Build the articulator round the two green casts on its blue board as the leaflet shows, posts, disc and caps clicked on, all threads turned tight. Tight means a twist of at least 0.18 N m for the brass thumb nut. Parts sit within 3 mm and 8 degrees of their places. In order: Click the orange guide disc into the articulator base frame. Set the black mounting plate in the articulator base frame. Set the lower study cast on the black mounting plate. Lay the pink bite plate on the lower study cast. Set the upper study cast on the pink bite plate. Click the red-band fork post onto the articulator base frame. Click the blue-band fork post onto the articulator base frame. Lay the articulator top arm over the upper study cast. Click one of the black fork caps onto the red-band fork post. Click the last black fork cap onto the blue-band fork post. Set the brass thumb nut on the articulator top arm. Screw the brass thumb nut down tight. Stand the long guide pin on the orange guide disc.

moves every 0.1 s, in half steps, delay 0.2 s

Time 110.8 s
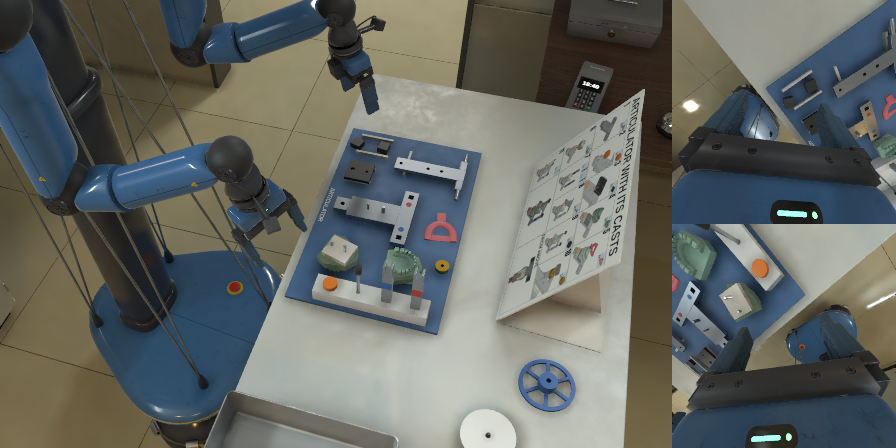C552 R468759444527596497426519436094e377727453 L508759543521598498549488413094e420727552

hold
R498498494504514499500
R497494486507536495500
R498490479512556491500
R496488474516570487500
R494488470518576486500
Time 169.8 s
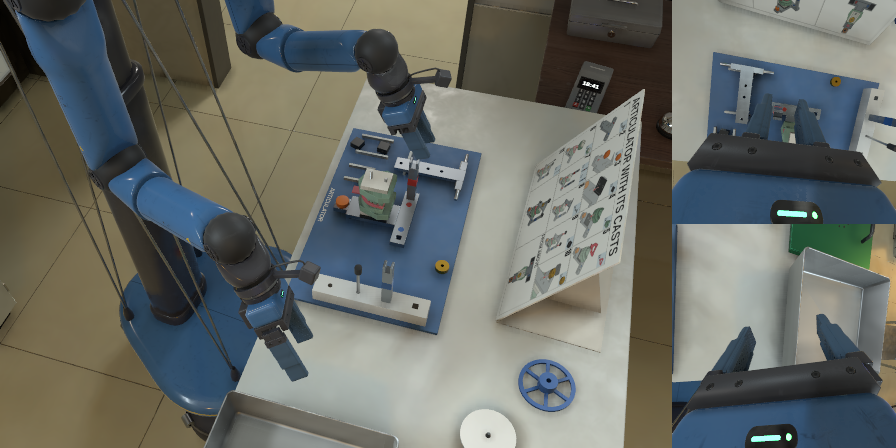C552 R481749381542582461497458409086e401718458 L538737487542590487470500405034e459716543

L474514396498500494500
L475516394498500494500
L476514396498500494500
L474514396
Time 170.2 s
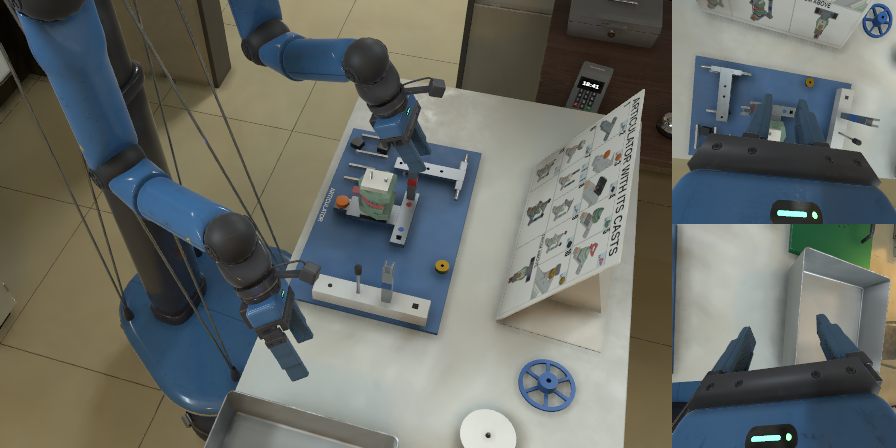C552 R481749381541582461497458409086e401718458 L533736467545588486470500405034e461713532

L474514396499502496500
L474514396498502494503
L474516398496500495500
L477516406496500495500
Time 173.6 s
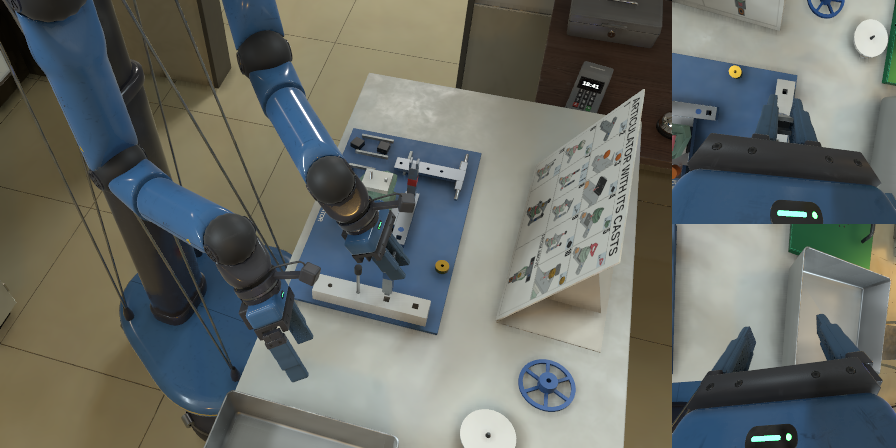C552 R481749381542582461497458409086e401718458 L524752432550585484470500405020e462704513

L522514603
L520520598502498499500
L517522586
L513522564
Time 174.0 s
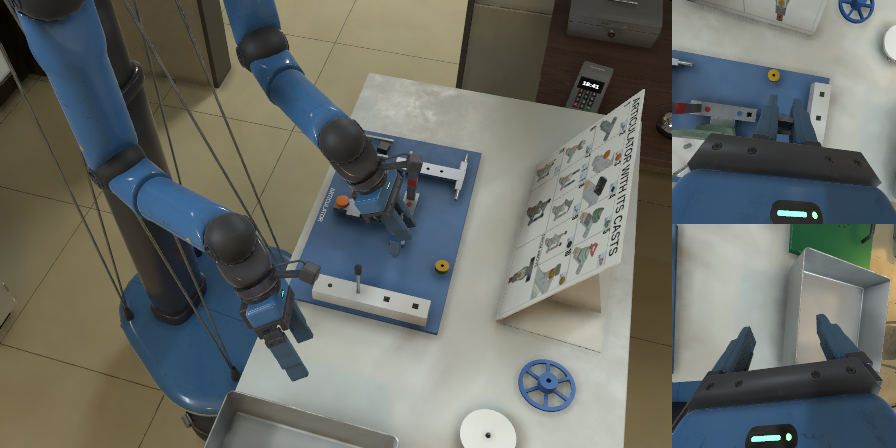C552 R482749381542582461497458409086e401718458 L528755452550585484470500405020e459713530

L509520544
L504510522
L500502506
hold
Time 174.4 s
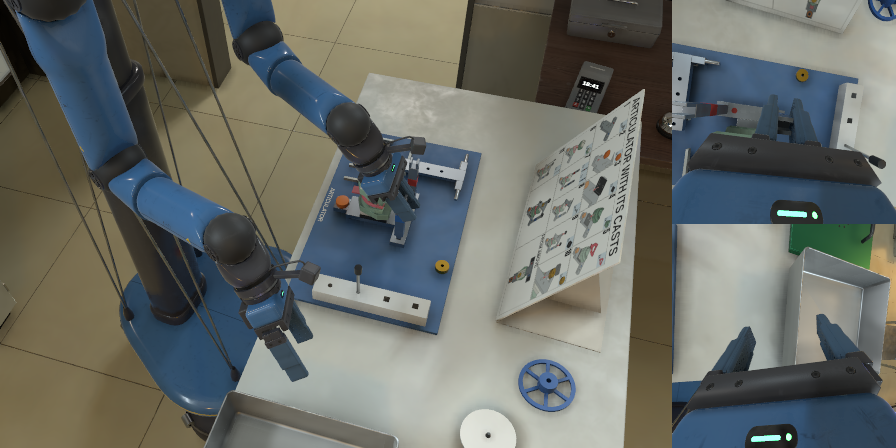C552 R481749381542582461497458409086e401718458 L531759463551585484470500404020e456715538

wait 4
L500500500
L500504500
L500508500
L498508501
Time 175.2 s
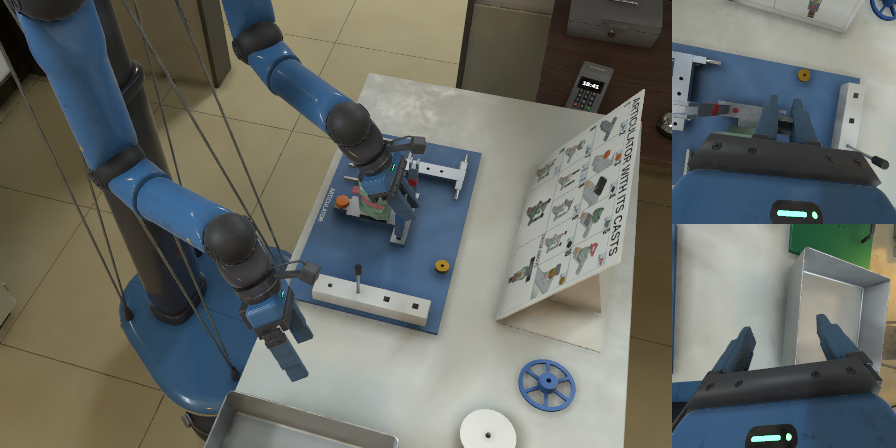C552 R481749381542582461497458409086e401718458 L531759463551585485471500404020e456715538

L498510501
L500510500
L501510502
hold
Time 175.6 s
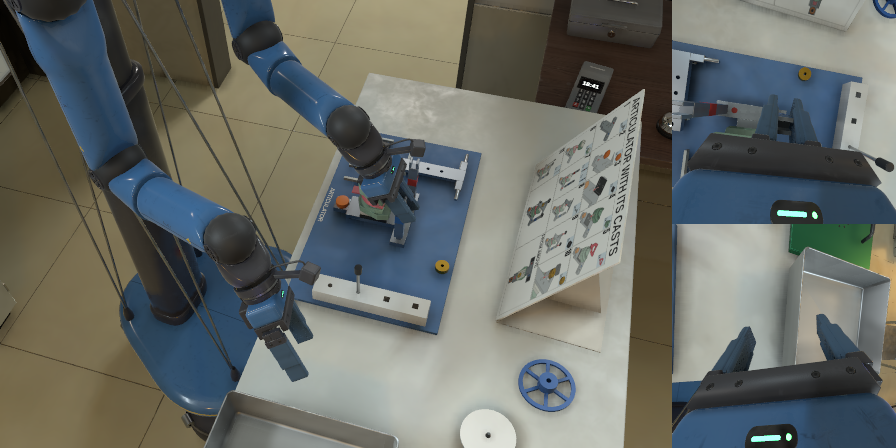C552 R481749381542582461497458409086e401718458 L530761463551585485471500404020e456715538

hold
hold
L500508500
L500518500
L500524500
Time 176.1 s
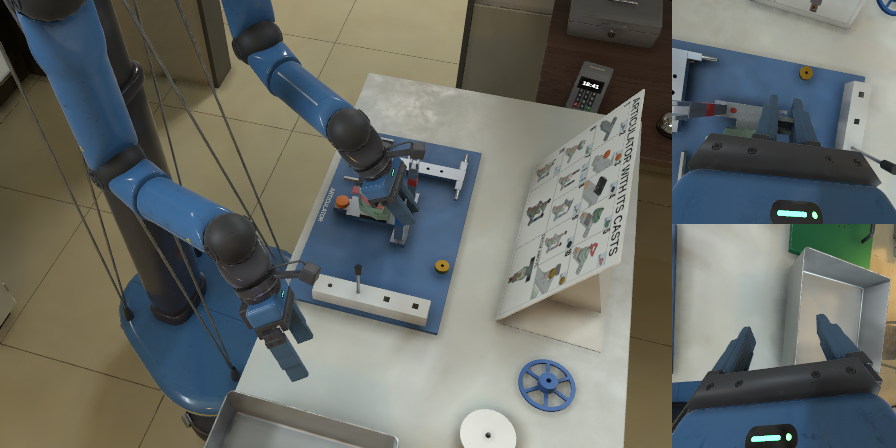C552 R481749381542582461497458409086e401718458 L531763463551585485471500404020e456715538

L501528502
hold
hold
hold
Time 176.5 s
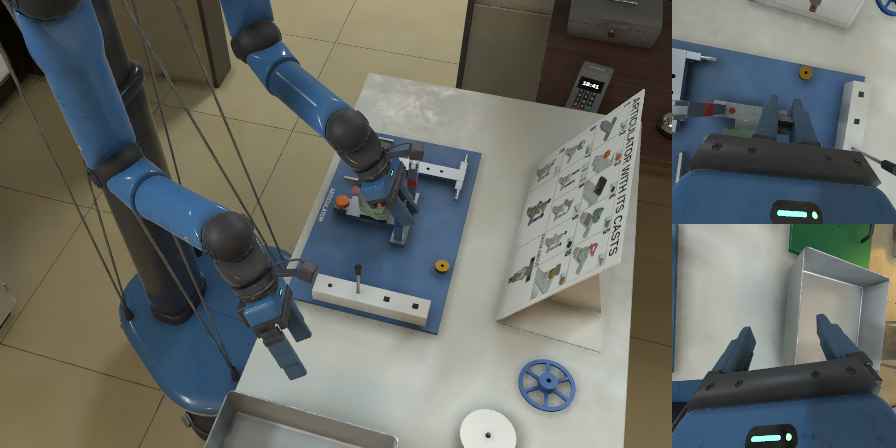C552 R481748381542582460497458409086e401718458 L530763463551584484471500404020e456715538

hold
L501514502
L501504502500500500514
L501502502
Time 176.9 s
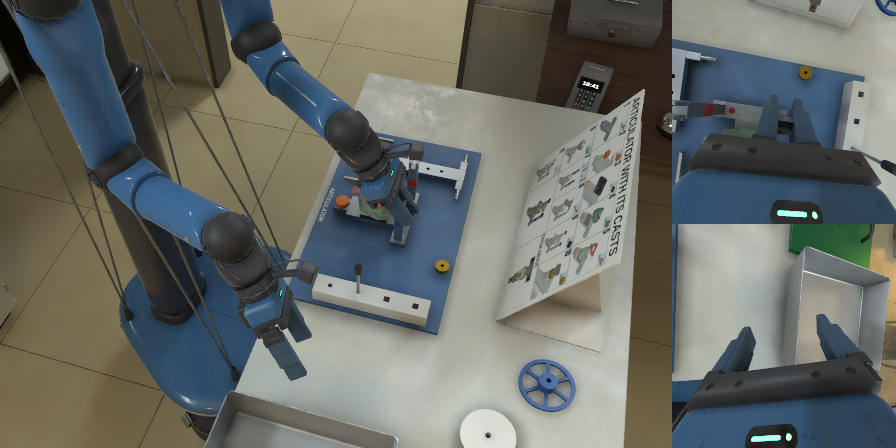C552 R481749381542582461497458409086e401718458 L530763463551584484471500404020e456715538

hold
hold
hold
hold
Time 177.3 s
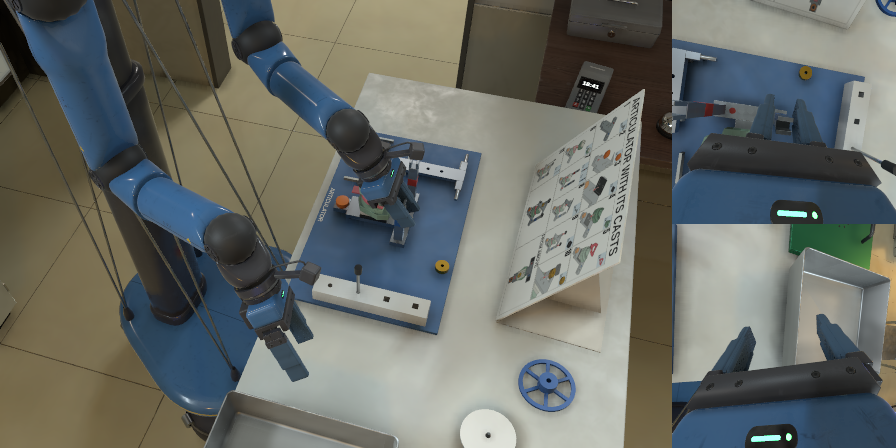C552 R481749381542582461497458409086e401718458 L530763463551584484471500404034e456715538

hold
hold
L500472500
L500440500
L501416502
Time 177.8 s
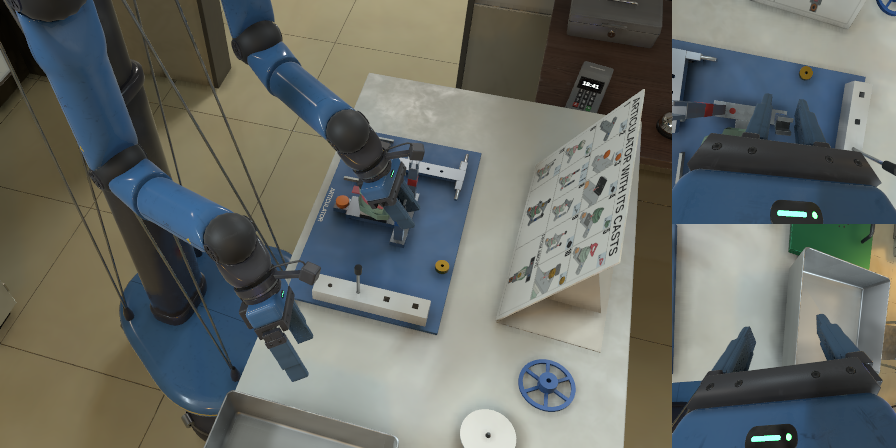C552 R482749381541582461497458409086e401718458 L531761463551584484471500404034e456715538

L502406506
L507410519
L514428535499500498505
L527468562499500496500
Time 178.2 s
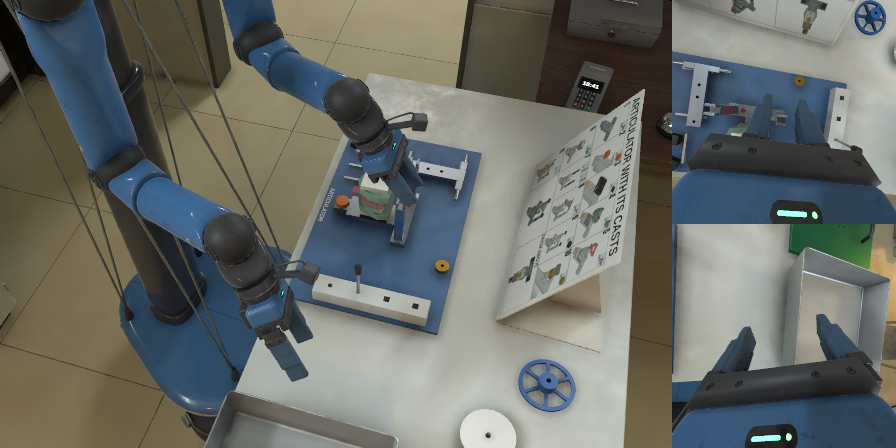C552 R481749381542582461497458409086e401718458 L532739466552584484470500405034e457715537

L537504587500500494508
L539520597499500492500
L539520598497498493510
L539520597498498494500
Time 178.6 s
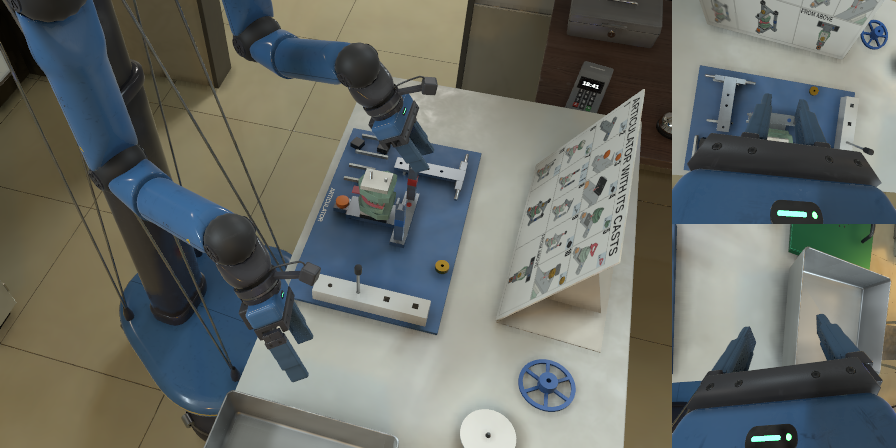C552 R482749381542582461497458409086e401718458 L540740485555582483470500405045e454717546

L537520593500500494503
L535528587499500492500
L530538576
L519560548500500496500
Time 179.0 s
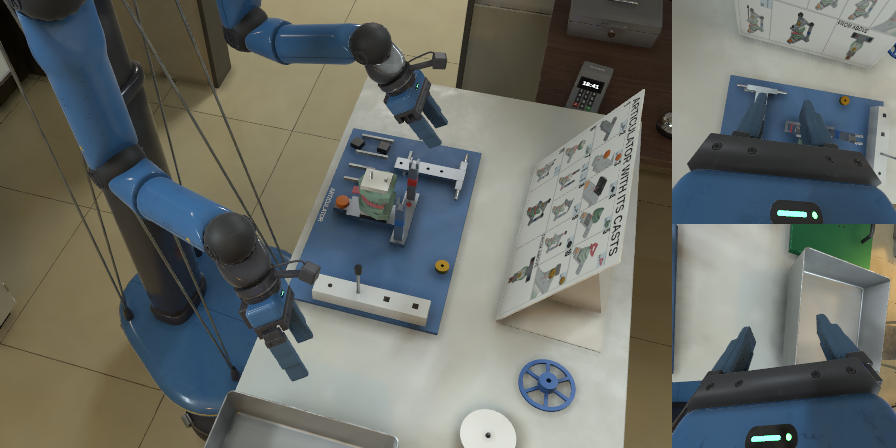C552 R481749381542582461497458409086e401718458 L547744503559579482470500404048e447718555

L507576519
L500580504
L498576501
L500568500
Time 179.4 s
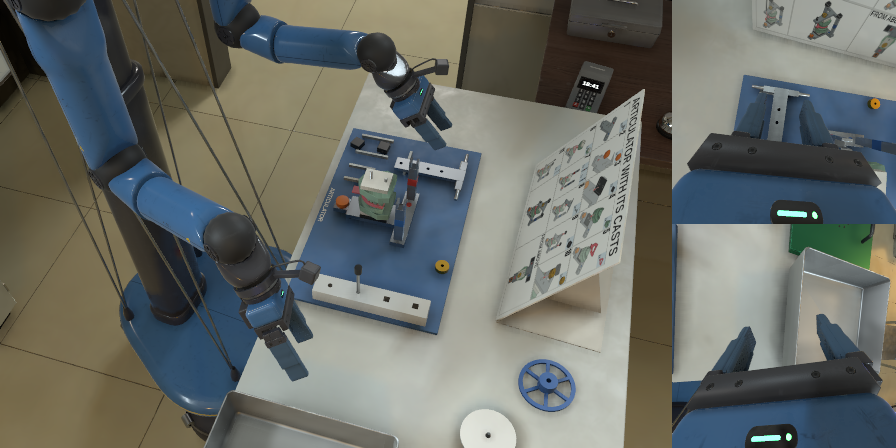C552 R481749381542582461497458409086e401718458 L550762509560578482470500404048e444718557

L500556500
L498532501
hold
L498500501
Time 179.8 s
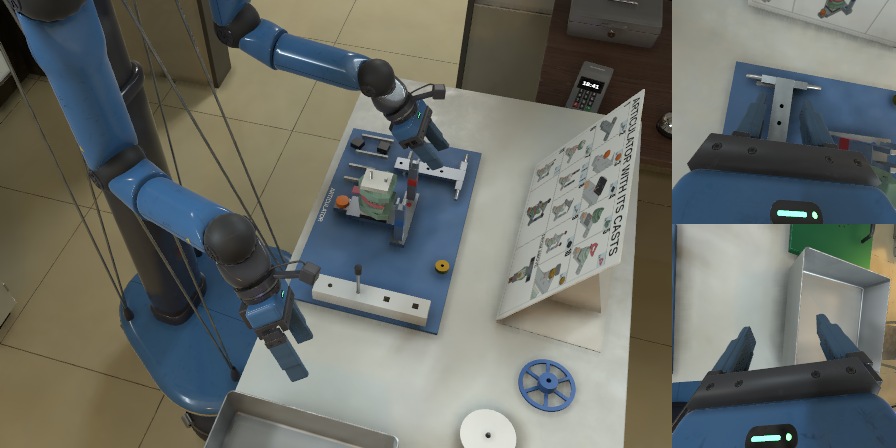C552 R482749381541582461497458409086e401718458 L550771509560578482471500404048e444718557

hold
hold
L500520500
L500538500498498501500
L500538500
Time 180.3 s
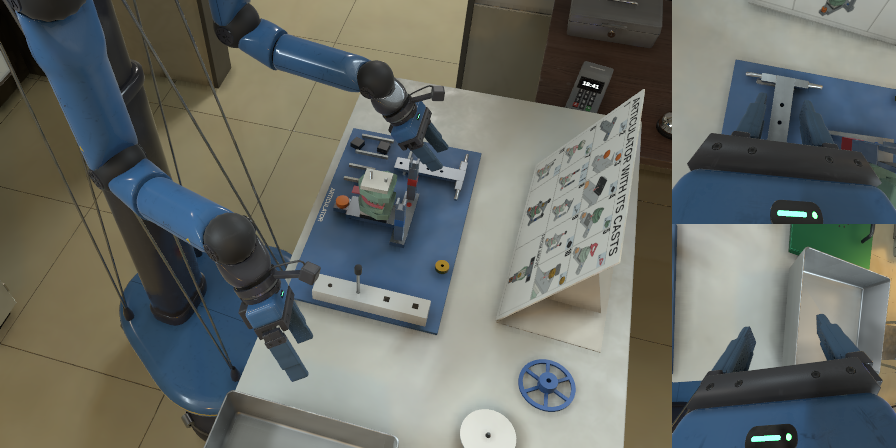C552 R481749381542582461497458409086e401718458 L549775509560578482471500404048e444718557

L500530500
L500518500
hold
hold
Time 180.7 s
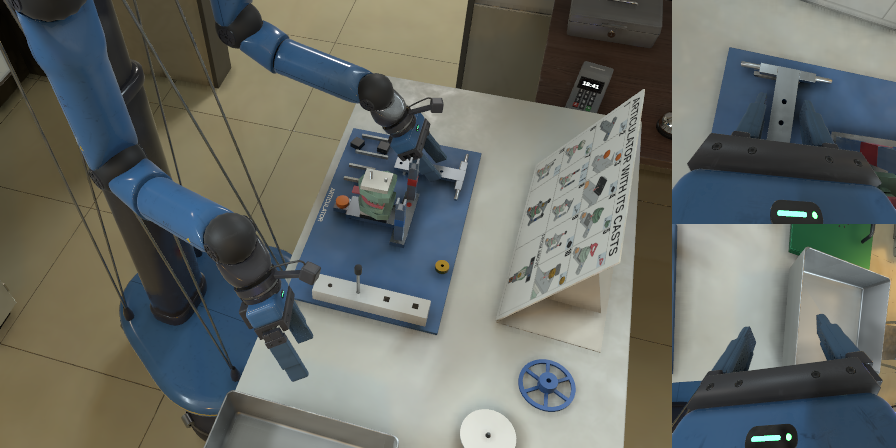C552 R482749381541582461497458409086e401718458 L549780509560578482471499404048e445718557

L500498500500500500476
hold
hold
hold
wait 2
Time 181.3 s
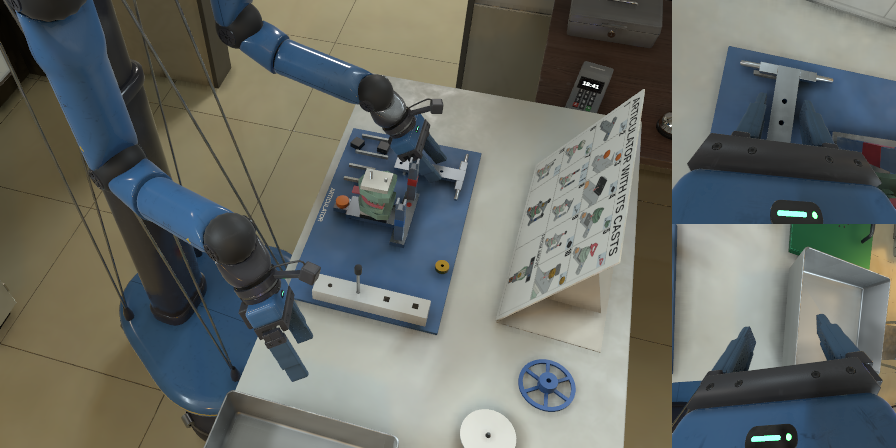C552 R481749381542582461497458409086e401718458 L549780509560578482471499404038e445718557

hold
hold
hold
L500500500500500500490
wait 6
L500470500
L497438499
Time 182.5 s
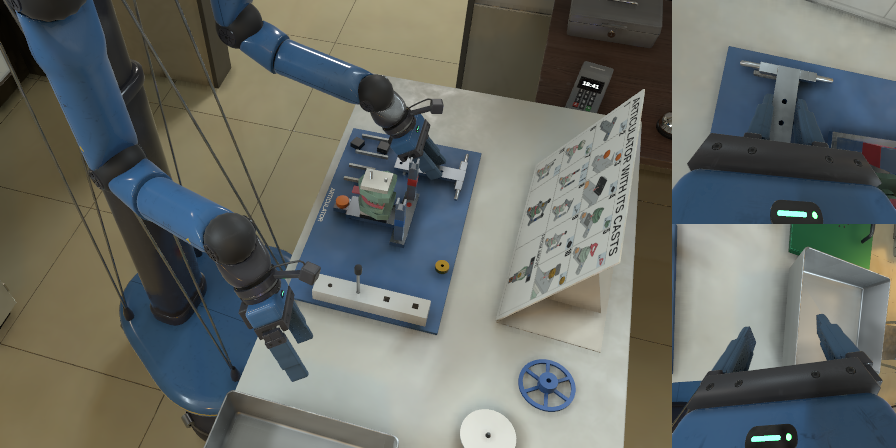C552 R481749381542582461497458409086e401718458 L549780509560578482471499404031e445718557

L493414494
L487402490
L477400481
L467408470
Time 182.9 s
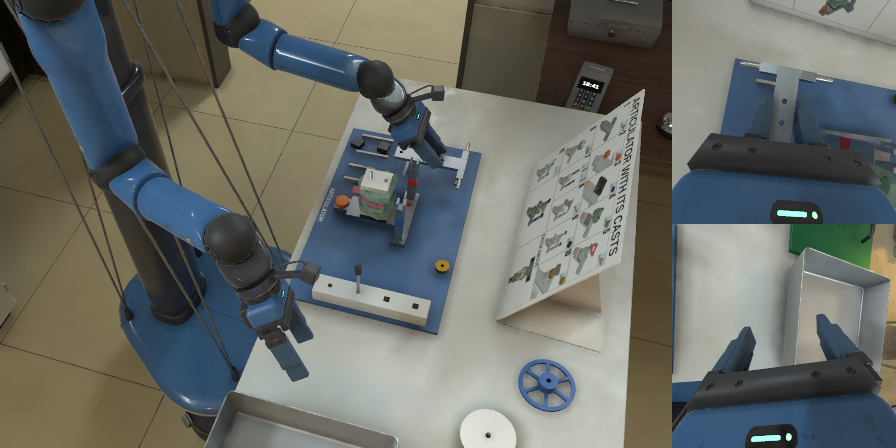C552 R482749381541582461497458409086e401718458 L548766508560578482471499404031e443718558

L453426456
L439444445
L430468438
L427488435
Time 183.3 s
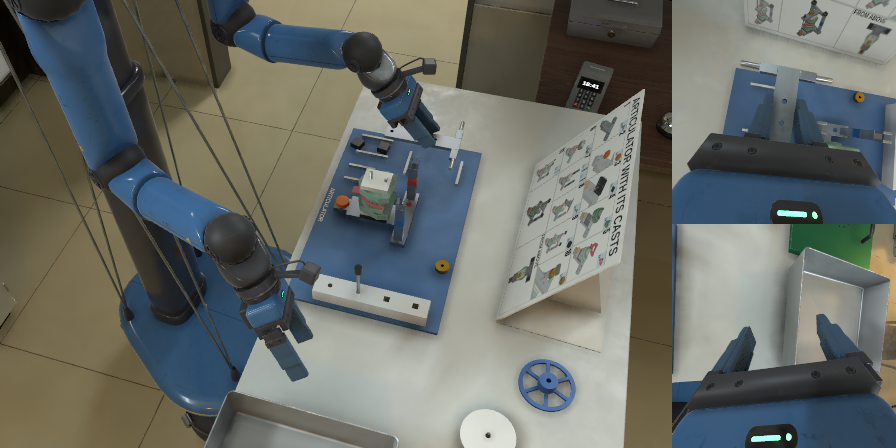C552 R482749381541582461497458409086e401718458 L540747501560578482471500404031e441718559

L429502436
L433508440
L450512455500502500500
L467516472
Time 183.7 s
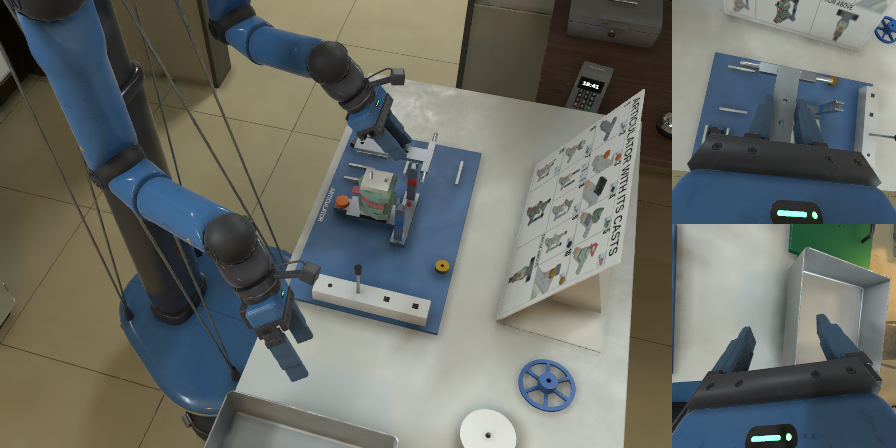C552 R481749381541582461497458409086e401718458 L522746485560578482472500404031e441718559

L483512485
hold
hold
hold
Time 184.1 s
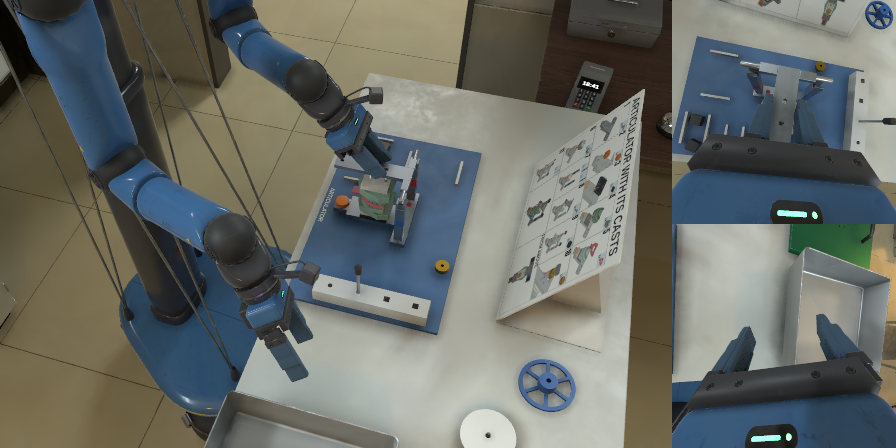C552 R481749381541582461497458409086e401718458 L517748481560578482471500404031e442718559

hold
hold
L500502500501500502500
L498506501
L498508501501498502500
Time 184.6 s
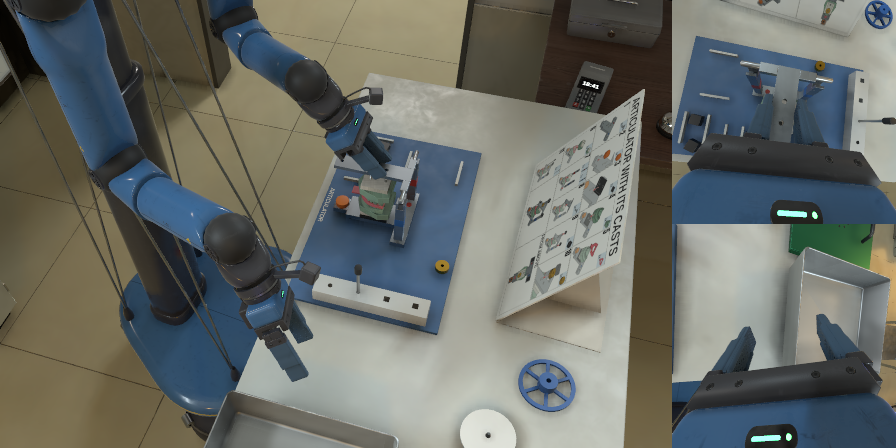C552 R481749381542582461497458409086e401718458 L517748481560578482471500404031e442718559

L500508500
L500510500500500500500
L500510500
L498510501
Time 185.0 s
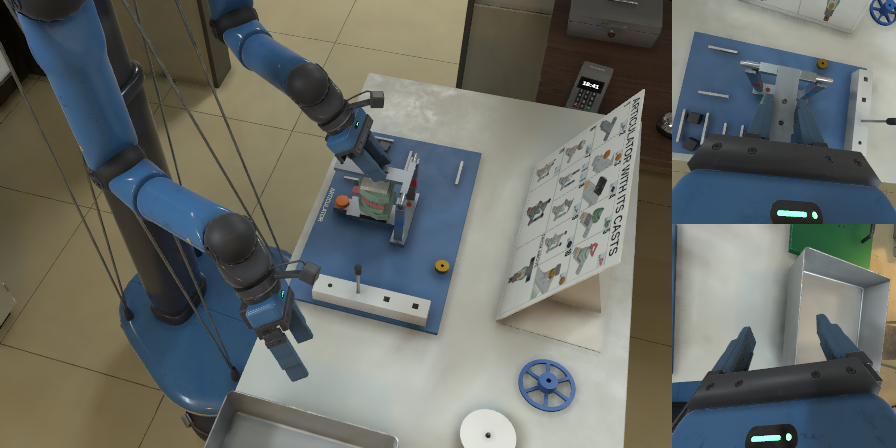C552 R481749381541582461497458409086e401718458 L517751481559579482471500404031e442718559

L498510501
L500510500
L500508500
L500506500
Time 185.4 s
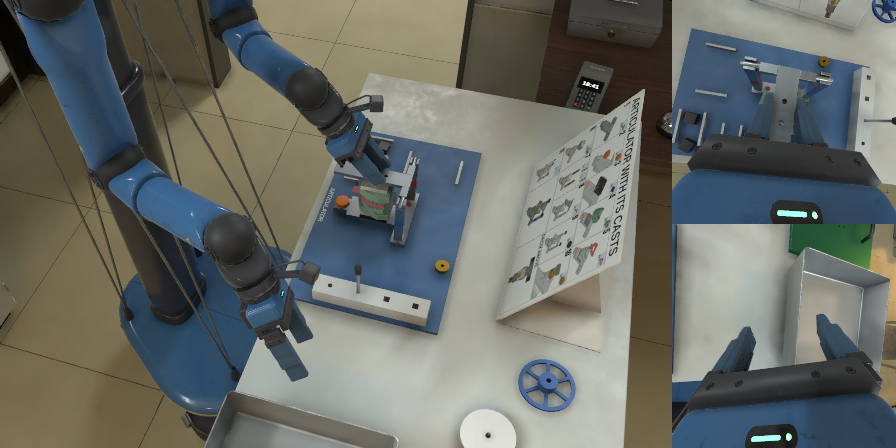C552 R481749381542582461497458409086e401718458 L517753481559579482471500404031e442718559

L500504500
hold
hold
L500500500500500500515
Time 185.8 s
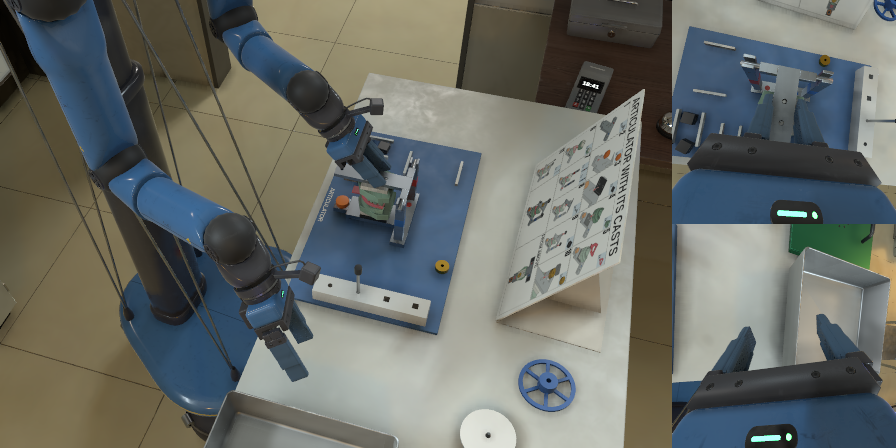C552 R481749381542582461497458409086e401718458 L517754481559579482471500404031e442718559

hold
hold
hold
hold
hold
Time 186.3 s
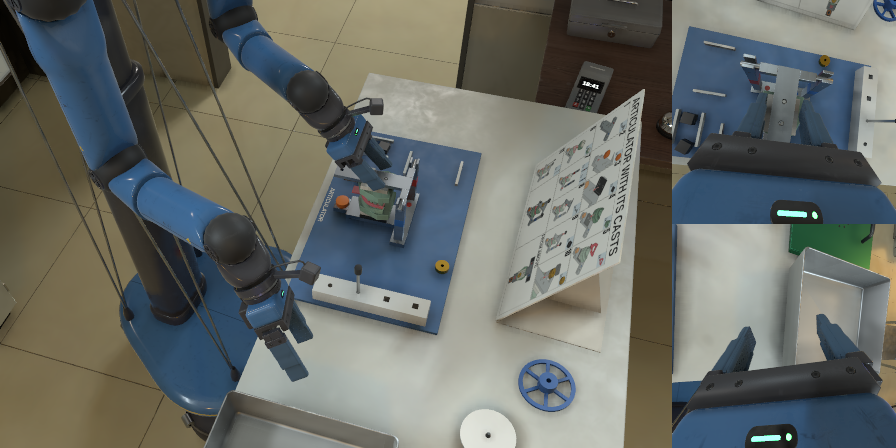C552 R481749381542582461497458409086e401718458 L517754481559579482471500404046e442718559

L501472504496494501500
L504448509490484502500
L508450520478462504500
L514464531468440506500
L516482539464430506500
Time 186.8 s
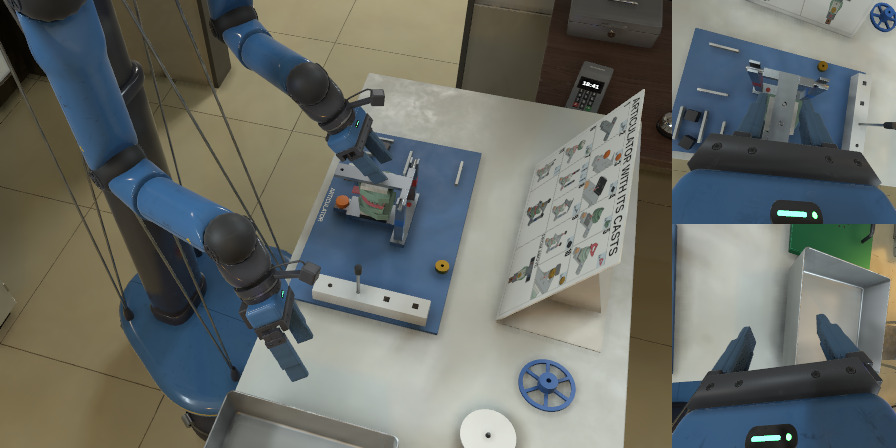C552 R481749381542582461497458409086e401718458 L518746483560578484486490401046e442718559

L516500550464430506500
L514524568468432506500
L511542582474434506497
L507554588483444505500
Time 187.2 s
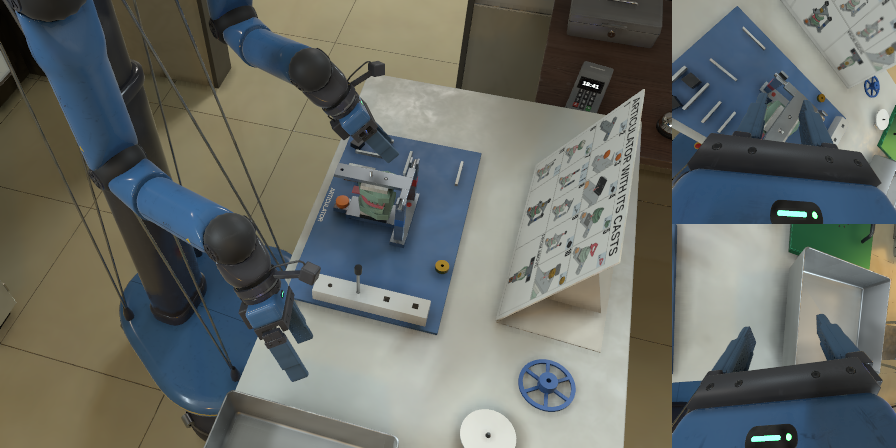C552 R481749381542582461497458409086e401718458 L521745493562578494532468411046e440718561

L505560588490456506495
L504562585496464506500
L502562581499468507500
L499560578503470512500
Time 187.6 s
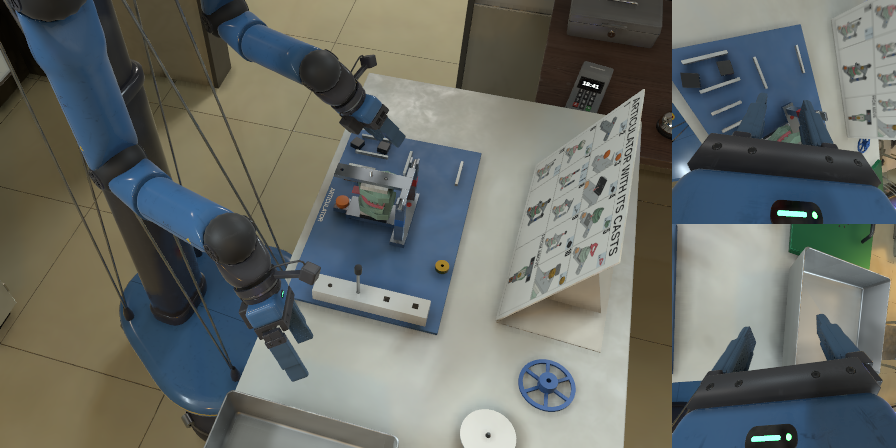C552 R481749381542582461497458409086e401718458 L523757512558581508565460435042e435718566

L498556570507470517500
L494544550513474532500
L490530530518480545500
L490518513516488541500
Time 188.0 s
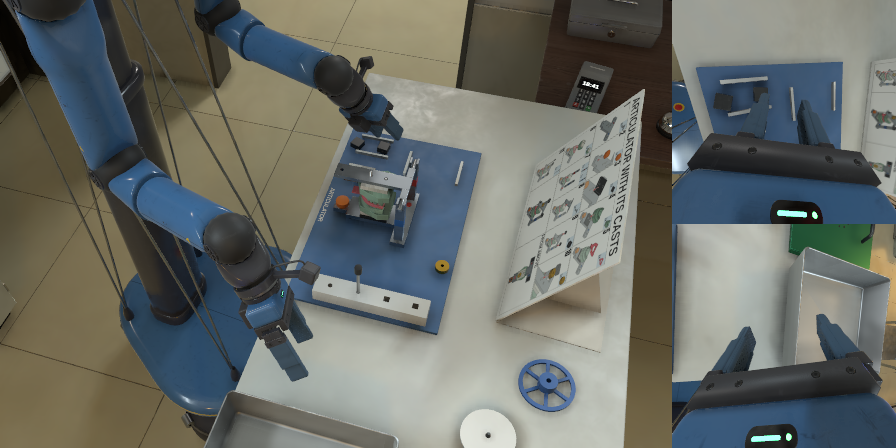C552 R481749381542582461497458409086e401718458 L523771529540588525585475453041e436718563

L493508503512494530500
L496502501507496517500
R498498501
hold
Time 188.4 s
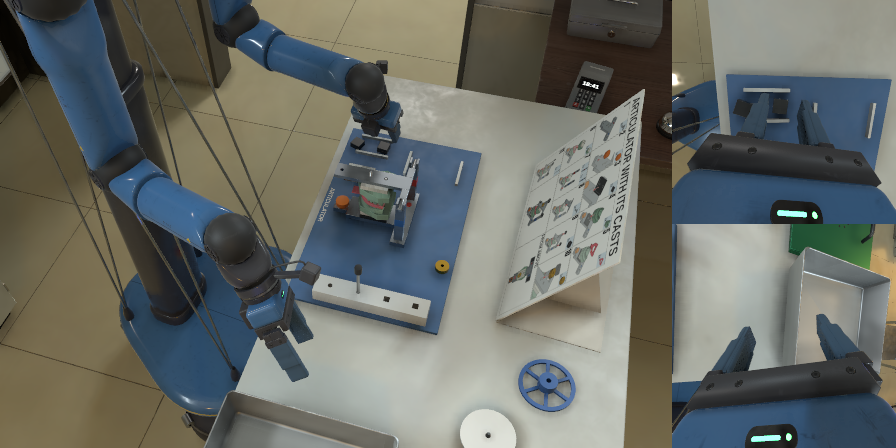C552 R482749381541582461497458409086e401718458 L521774531517592536591500458041e445718556

hold
hold
hold
L499520498
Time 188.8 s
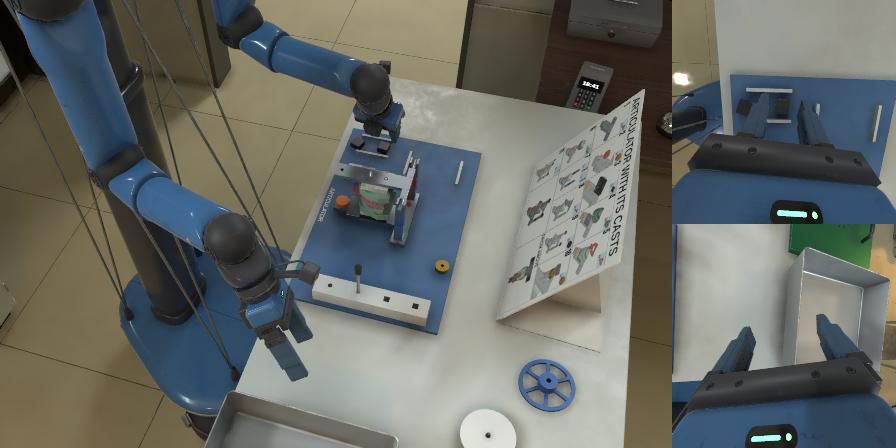C552 R481748381542582461497458409086e401718458 L521774531517592536591500458041e445718556

L499540498498498501500
L498540501
L498532501500498500500
L500518500
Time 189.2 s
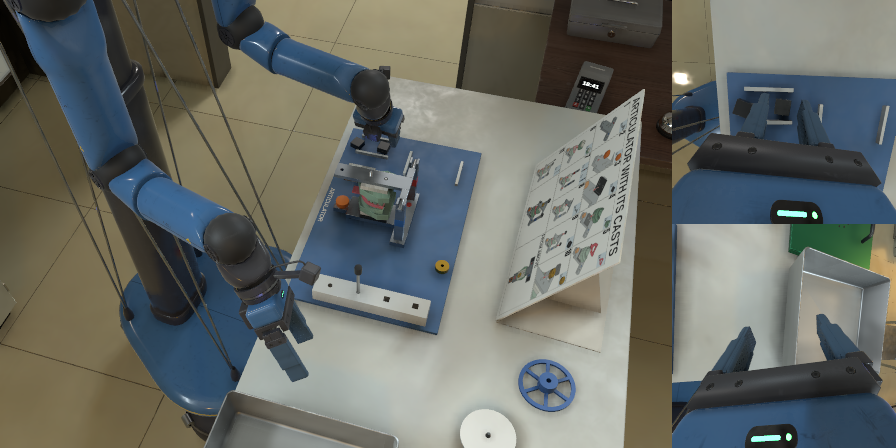C552 R481749381542582461497458409086e401718458 L521780531516592535591500459041e446718555

hold
hold
L500500500500500500471
hold
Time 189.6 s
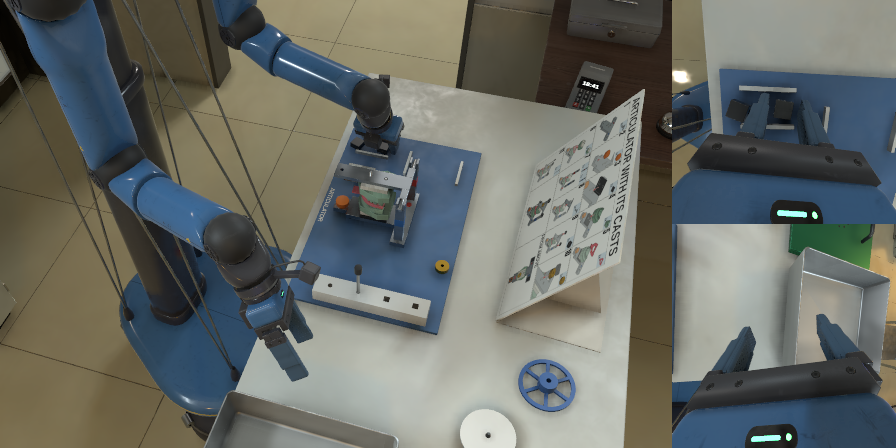C552 R481749381542582461497458409086e401718458 L521783531516592536591500459041e446718555

hold
hold
hold
hold
hold
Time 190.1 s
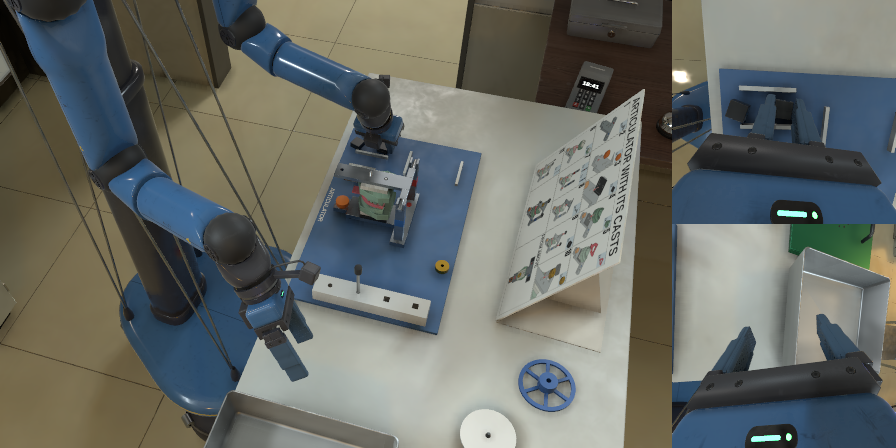C552 R481749381542582461497458409086e401718458 L521783531516592536591500459024e446718555

hold
L500468500500502500500
L500434496498504501500
L504412488499512503500
L508402477498524505500
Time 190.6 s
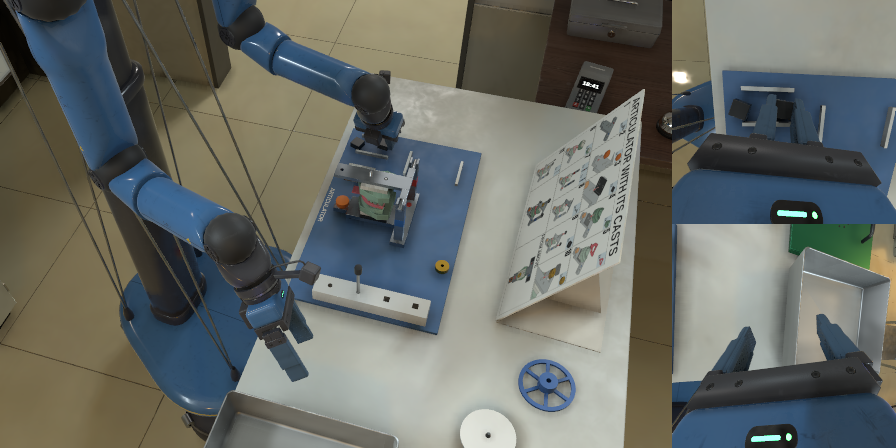C552 R482749381541582461497458409086e401718458 L521776530516592535591500458023e446718556

L513404458494542507500
L519414441493560509500
L525434428492572507500
L526454421493580505500
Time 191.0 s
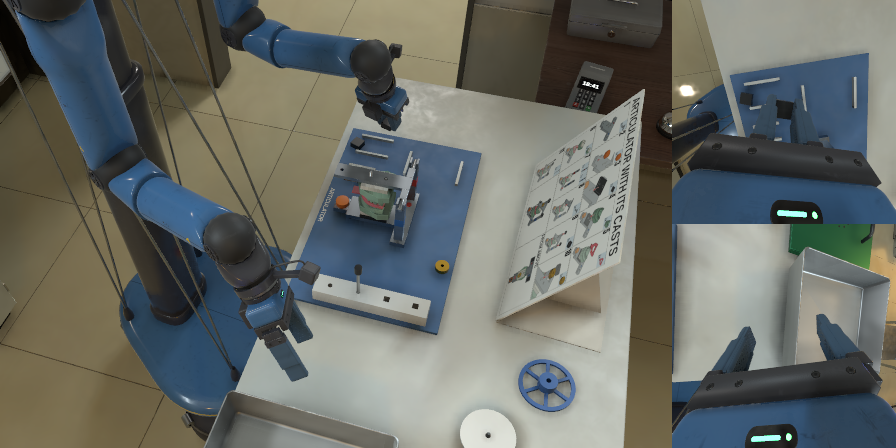C552 R481749381542582461497458409086e401718458 L524755522521594525573502432023e449718553

L528470418496584500500
L528480418496586495500
L526488421496584491500
L524496426499576487500
